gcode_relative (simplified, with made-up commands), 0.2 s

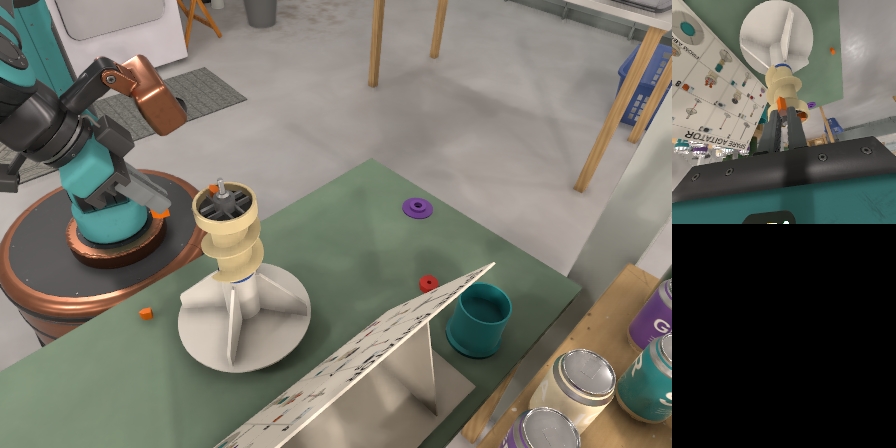R 662 -217 329, 26 47 -84, -87 49 0, 10. Base. Camera 1092 -475 724, -39 61 -69, 84 55 2

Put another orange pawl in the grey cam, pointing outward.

G91 G1 X14.2 Y19.0 Z4.5 A0.2 B0.0 C6.5 S8.2
